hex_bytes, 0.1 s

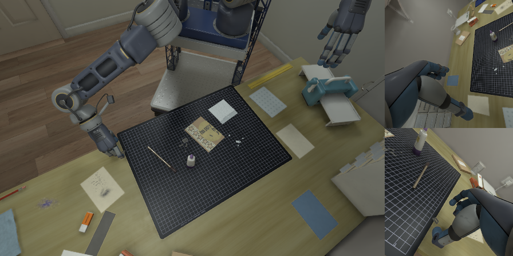R -221 627 259, 21 98 2, 49 -9 -87, 36, tips 13 6 97, 13 72 97, 5 37 63, -9 34 56. L 336 311 403, 0 100 0, 26 0 97, 81, tips 13 10 103, 18 -89 104, 3 -89 105, -11 -90 102. Camera 666, 4 88 48, 100 -5 0

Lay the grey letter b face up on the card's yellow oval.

7F77FA81D84C80E810B838098357FE8077D6803800800800800800800800800800800800800000800800800800800800800800800800800800
